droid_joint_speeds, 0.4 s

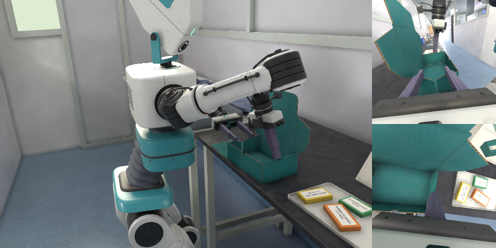R joints 120 40 -119 128 -92 76 74, 402 -190 96, 24 -15 -96, 15 -97 19, 0. L joints 53 64 -85 117 -17 26 -107, 382 38 85, 15 -97 -20, -99 -15 0, 70. Torso joints 301. Base. Camera -151 -1085 575, 23 92 -32, 96 -27 -5

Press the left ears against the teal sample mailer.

[0.08, 0.13, 0.08, 0.01, 0.14, 0.03, -0.14, 0.77, -0.01, 0.01, 0.00, 0.01, 0.00, 0.00, -0.01, 0.46, 0.000, 0.000, 0.000, 0.000]
